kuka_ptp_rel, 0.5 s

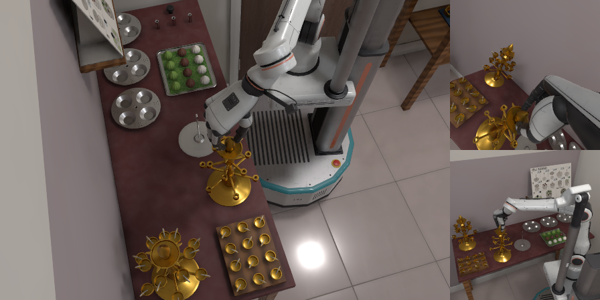R joints -65 1 98 -46 64 36, 364 493 310, 0 1 -100, 92 40 0, 14, tips 20 39 177, 22 87 178, 10 63 99, -14 59 87, -31 57 79. Torso joints 453. Base. Camera 413 1077 1358, -3 -47 -88, -100 7 0

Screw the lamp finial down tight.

GRIP(9.7)
SET_thumb({thumb_x -20.0, thumb_y 5.5, thumb_z 0.2})
SET_index({index_x 19.2, index_y -5.3, index_z 0.2})
